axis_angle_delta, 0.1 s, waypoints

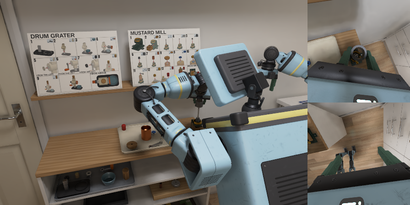R 438 -334 275, 0 0 -100, 0 -100 0, 110. L 522 19 208, 54 -30 -78, -50 -87 -2, 43. Base. Camera -442 551 674, 89 -23 -40, -26 -97 -1

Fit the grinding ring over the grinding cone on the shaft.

right position: 0.0 0.1 0.0
left position: 0.1 0.0 -2.4; rotation: 0.31 0.94 0.13 0.3; gripper: 3.7
base: 0.0 0.0 0.0
